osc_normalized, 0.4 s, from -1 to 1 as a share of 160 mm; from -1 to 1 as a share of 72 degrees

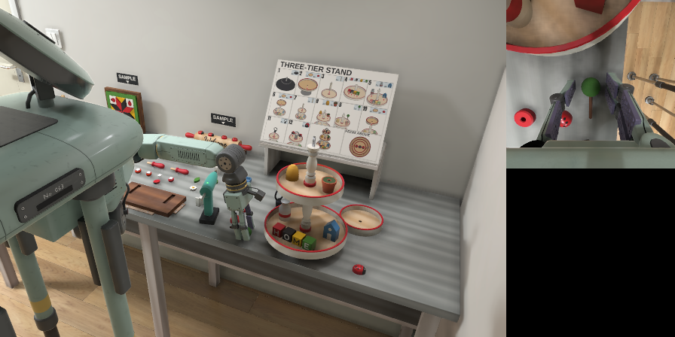R 573 -226 26, 0 -21 -98, -100 -2 0, 51. Base. Camera -345 -664 816, 79 36 -49, 42 -91 1

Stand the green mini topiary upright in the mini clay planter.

[0.000, -0.001, 0.005, 0.000, 0.000, 0.000, 0.54, 0.000, 0.000, 0.000]
